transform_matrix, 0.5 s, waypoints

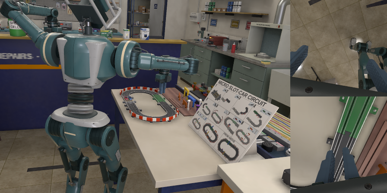R 450 -291 83, 0 0 -100, 91 -41 0, 16. L 326 445 320, 0 0 -100, 0 -100 0, 110. Base. Camera -1078 -675 581, 90 29 -33, 33 -94 6
right matrix: 0.405 0.914 0.002 0.450 0.914 -0.405 0.005 -0.291 0.005 0.000 -1.000 0.083; gripper: 0.016
left matrix: 1.000 0.002 0.002 0.326 0.002 -1.000 -0.001 0.445 0.002 0.001 -1.000 0.320; gripper: 0.110
base: 0.000 0.000 0.000

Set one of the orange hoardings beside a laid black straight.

right matrix: 0.840 0.542 -0.004 0.471 0.542 -0.840 0.000 -0.422 -0.004 -0.002 -1.000 0.077
left matrix: 1.000 0.002 0.001 0.326 0.002 -1.000 0.000 0.445 0.001 0.000 -1.000 0.320
